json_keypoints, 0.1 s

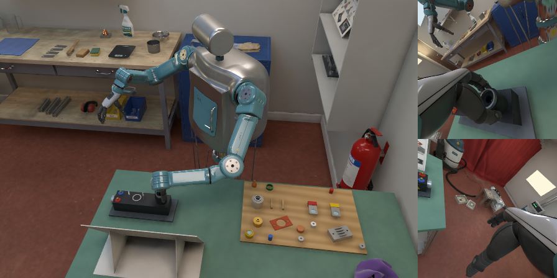R 472 -315 249, 0 0 -100, 100 0 0, 96, tips 15 -12 123, 21 106 124, 4 106 125. L 476 173 109, 0 1 -100, 13 99 1, 52, tips 16 -13 124, 24 -79 125, 7 -79 125. Base. Camera 866 1157 1283, -43 -64 -64, -83 56 -1
{"right": {"points": [472.2, -315.1, 368.9, 414.2, -315.1, 249.0, 530.2, -315.0, 248.9], "thumb": [15.0, -12.0, 123.1], "index": [21.2, 105.6, 124.3], "middle": [4.0, 106.3, 125.3]}, "left": {"points": [476.0, 172.2, 228.9, 480.6, 208.3, 109.1, 471.6, 137.3, 108.7], "thumb": [15.6, -12.7, 124.3], "index": [24.2, -79.4, 125.2], "middle": [6.8, -79.2, 125.2]}, "base": [0.0, 0.0, 0.000]}

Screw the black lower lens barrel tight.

{"right": {"points": [471.7, -314.8, 369.2, 413.7, -314.9, 249.2, 529.7, -314.8, 249.2]}, "left": {"points": [475.5, 172.7, 228.3, 464.5, 207.8, 108.4, 486.3, 138.6, 108.1], "thumb": [15.9, -12.7, 124.3], "index": [24.2, -79.8, 125.2], "middle": [6.8, -79.6, 125.2]}, "base": [-0.4, -0.1, 0.000]}
